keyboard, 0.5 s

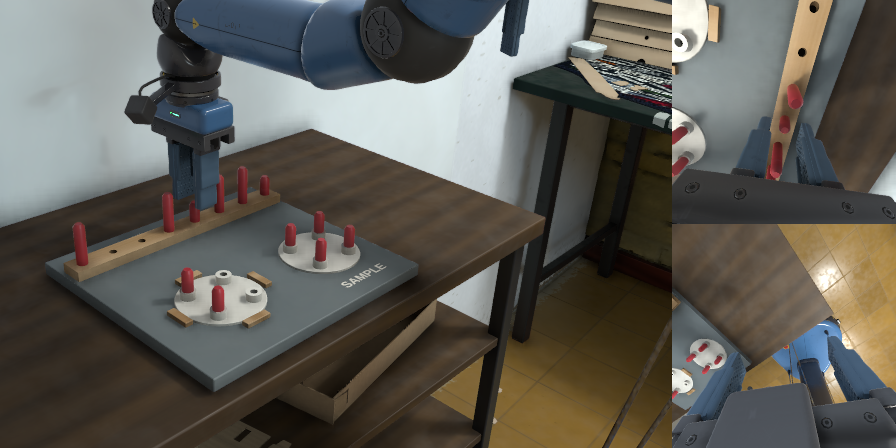R 190 254 1020, 0 100 0, 94 0 34, 94. L -154 424 904, 0 100 0, -77 0 64, 30. Base. Camera 493, 2 45 89, 100 -5 0

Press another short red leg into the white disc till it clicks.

L> a1 f17
